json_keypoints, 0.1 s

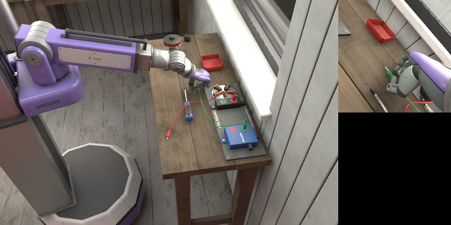R 626 -138 12, 0 0 -100, 100 8 0, 3, tips 18 32 103, 18 64 104, 6 36 86, -8 31 78, -18 32 70. Camera 175 -1084 950, 21 66 -72, 93 -36 -6
{"arm": {"points": [626.1, -138.1, 132.1, 614.8, -139.2, 12.1, 638.0, -137.3, 12.2], "thumb": [17.6, 31.9, 103.3], "index": [18.5, 64.0, 104.5], "middle": [6.2, 36.4, 86.3], "ring": [-8.5, 31.4, 77.8], "little": [-17.9, 32.3, 69.8]}}

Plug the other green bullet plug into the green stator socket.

{"arm": {"points": [626.5, -137.9, 119.5, 616.9, -138.8, -0.6, 636.9, -137.2, -0.5], "thumb": [18.6, 39.9, 100.3], "index": [19.4, 55.0, 100.5], "middle": [6.2, 35.4, 83.3], "ring": [-8.5, 30.4, 73.8], "little": [-16.9, 31.3, 67.8]}}
